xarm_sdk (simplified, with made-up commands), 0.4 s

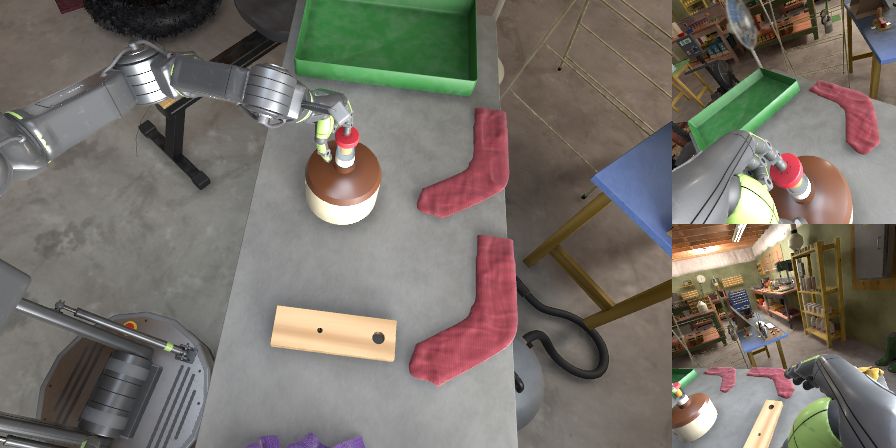R 422 -26 398, -2 79 -61, 98 12 13, 96, tips 15 -12 123, 21 106 124, 4 106 125, -13 107 122, -28 104 102. L 485 526 247, 24 -9 -97, -23 -97 4, 36, tips 15 -12 124, 16 -82 125, 7 -44 74, -10 -40 66, -21 -39 60. Base. Camera 591 38 935, -8 43 -90, 96 27 4
right.set_servo_cartesian([421.6, -26.5, 398.0, 167.9, -51.1, 106.6])
right.set_gripper_position(850)
right.move_thumb(14.9, -12.0, 123.1)
right.move_index(21.1, 105.6, 124.2)
right.move_middle(3.9, 106.3, 125.3)
right.move_ring(-12.6, 106.7, 121.6)
right.move_little(-28.2, 104.3, 102.2)
left.set_servo_cartesian([484.7, 526.0, 246.8, 177.8, -14.8, -13.0])
left.set_gripper_position(318)
left.move_thumb(14.7, -12.0, 124.2)
left.move_index(16.0, -82.2, 125.4)
left.move_middle(6.5, -43.7, 74.3)
left.move_ring(-9.8, -40.2, 66.3)
left.move_little(-21.0, -39.4, 59.6)
base.move(0.0, 0.0, 0.0)

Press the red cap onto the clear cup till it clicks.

right.set_servo_cartesian([422.3, -27.1, 397.4, 168.0, -51.1, 106.5])
left.set_servo_cartesian([484.0, 521.4, 222.6, 176.3, -14.0, -12.8])
left.set_gripper_position(314)
left.move_thumb(14.9, -11.7, 124.3)
left.move_index(14.5, -80.3, 125.3)
left.move_middle(6.6, -43.7, 74.0)
left.move_ring(-9.9, -40.9, 65.5)
left.move_little(-20.7, -39.5, 59.7)
base.move(0.1, 0.0, 0.0)
